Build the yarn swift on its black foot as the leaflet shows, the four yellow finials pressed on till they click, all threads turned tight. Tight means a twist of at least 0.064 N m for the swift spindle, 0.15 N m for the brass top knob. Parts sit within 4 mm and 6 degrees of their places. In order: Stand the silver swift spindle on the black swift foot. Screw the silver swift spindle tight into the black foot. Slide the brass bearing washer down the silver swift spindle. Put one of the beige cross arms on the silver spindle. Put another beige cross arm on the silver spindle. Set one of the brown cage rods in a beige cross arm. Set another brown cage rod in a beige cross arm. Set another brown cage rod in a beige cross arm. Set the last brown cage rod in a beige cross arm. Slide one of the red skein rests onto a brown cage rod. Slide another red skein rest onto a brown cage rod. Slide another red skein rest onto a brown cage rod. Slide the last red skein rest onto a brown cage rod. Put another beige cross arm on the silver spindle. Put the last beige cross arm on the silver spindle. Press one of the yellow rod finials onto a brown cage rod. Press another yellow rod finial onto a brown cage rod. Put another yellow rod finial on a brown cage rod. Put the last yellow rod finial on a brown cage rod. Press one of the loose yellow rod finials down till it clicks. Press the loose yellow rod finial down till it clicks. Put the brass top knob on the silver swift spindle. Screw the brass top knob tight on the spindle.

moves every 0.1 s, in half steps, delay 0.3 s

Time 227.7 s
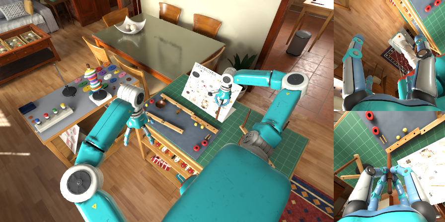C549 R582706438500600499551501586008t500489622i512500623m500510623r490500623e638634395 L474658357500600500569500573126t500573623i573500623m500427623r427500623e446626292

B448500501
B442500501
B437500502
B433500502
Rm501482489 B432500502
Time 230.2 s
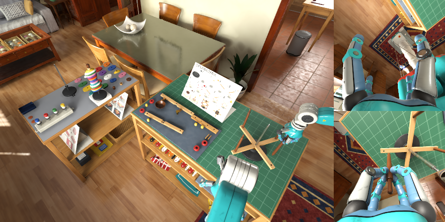C549 R650706375500600499550501587008t500489622i512500623m500510623r490500623e706634333 L542658291500600500567500574126t500573623i573500623m500427623r427500623e515626227

R511516490500498500500i480499488m502482489r519499488
R519530481500496500500i480499488m502482489r519499488
R526542476500496500500i480499488m502482489r519499488
R527550475502496499500i480499488m502482489r519499488
R520548483i480499488m502482489r519499488
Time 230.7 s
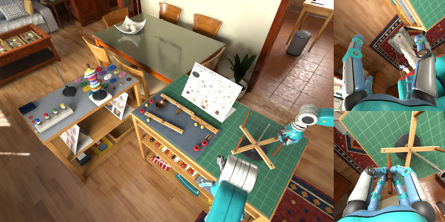C549 R651708373500600499549501587008t500489622i512500623m500510623r490500623e706633332 L542658291500600500567500574126t500573623i573500623m500427623r427500623e515626227

R511542490500498500500i480499488m502482489r519499488
R503526496i480499488m502482489r519499488
R502510499t501512493i480499488m502482489r519499488
Rt501512493i480499488m502482489r519499488
Rt501512493i480499488m503482489r519499488
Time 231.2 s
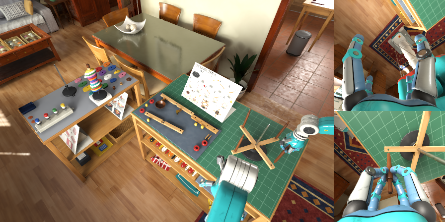C549 R656720369500600500547500588008t500489622i512500623m500510623r490500623e707631331 L543658291500600500567500574126t500573623i573500623m500427623r427500623e515626227

Rt501512493i480499488m503482489r519499488
Rt501512493i480499488m503482489r519498488
Rt501512493i480498488m503482489r519498488
Ri480498487m503482489r519498488
Ri480498487m503482489r519498488
